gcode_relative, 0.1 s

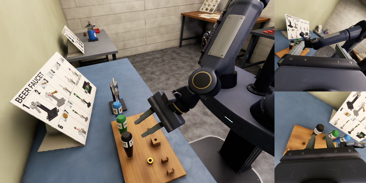R 525 40 959, 74 -18 -65, 19 -87 46, 34. L 321 233 1192, 32 -95 -7, -84 -31 44, 110. Base. Camera 610 324 1320, -21 -78 -59, -95 31 -7

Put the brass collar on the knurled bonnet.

T1 G91 G1 X-2.5 Y7.3 Z-5.7 A6.0 B4.0 C-3.1 S34.4
